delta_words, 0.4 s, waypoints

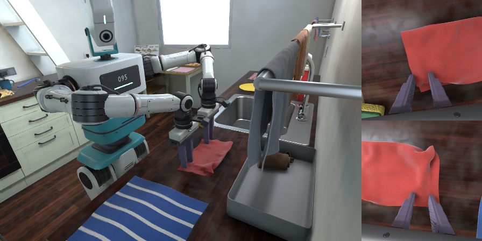R -6 517 683, 2 100 3, -57 3 -82, 32. L 99 519 848, -1 100 -1, -52 -2 -85, 32. Base. Camera 1444, -3 44 90, 100 6 0

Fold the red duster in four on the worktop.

R left 3 up 4 near 5 L right 3 up 2 away 5 tipaway 0 B500500500
